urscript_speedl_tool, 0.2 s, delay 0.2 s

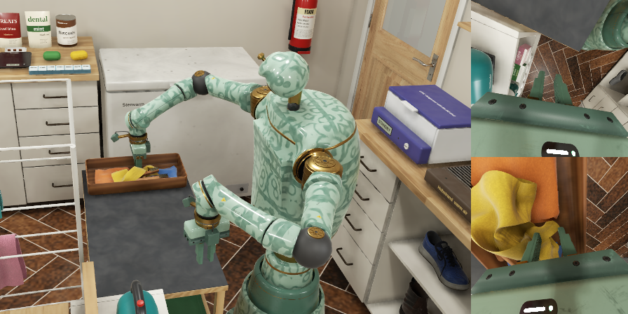R -281 1113 1776, 1 100 -5, -29 5 96, 35. L 0 963 1119, 1 100 0, 90 -1 44, 20. Base. Camera 1132, 4 50 87, 100 -8 0

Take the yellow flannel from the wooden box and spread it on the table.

speedl(in_tool([0.003, -0.004, 0.000, -0.03, 0.04, 0.00]), a=5) # right
rq_move(188) # right
speedl(in_tool([0.000, 0.000, 0.000, 0.00, 0.00, 0.00]), a=5) # left
rq_move(209) # left
set_base([0.000, 0.000, 0.00])
